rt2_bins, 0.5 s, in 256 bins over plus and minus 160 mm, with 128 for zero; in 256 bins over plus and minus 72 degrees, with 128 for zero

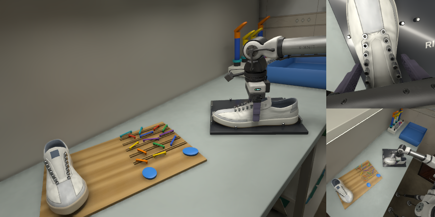R 564 -367 855, 0 -1 -100, 56 -83 1, 86. Base. Camera 261 297 1212, 71 -58 -40, -67 -72 -14

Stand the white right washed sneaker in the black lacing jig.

0 127 128 163 128 128 128 55 128 128 128
